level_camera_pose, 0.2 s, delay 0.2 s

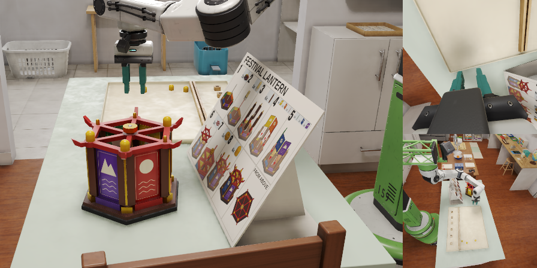R -166 411 1262, 0 100 0, 100 0 2, 31. Base. Camera 557, 1 39 92, 100 -2 0
R459603566500600500600500502031 B500500500

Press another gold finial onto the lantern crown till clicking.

R457609590500600500600500502031
